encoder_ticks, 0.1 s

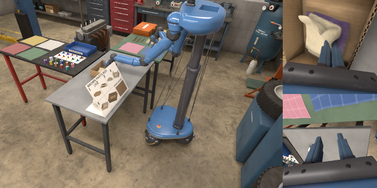R joints 28 1 125 15 -105 -111, 459 -351 162, 42 6 -90, -91 2 -42, 37. L joints 1 31 59 1 -62 88, 720 229 41, 47 0 -88, -88 0 -47, 6. Torso joints 755. Base. Camera -237 1626 1093, 28 -73 -62, -91 -40 6
2362,2058,3472,2219,858,789,37,2065,2397,2722,2057,1348,3050,6,755,0,0,2048

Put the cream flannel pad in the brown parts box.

2362,2058,3472,2219,858,789,37,2065,2402,2714,2057,1344,3050,10,755,0,0,2048
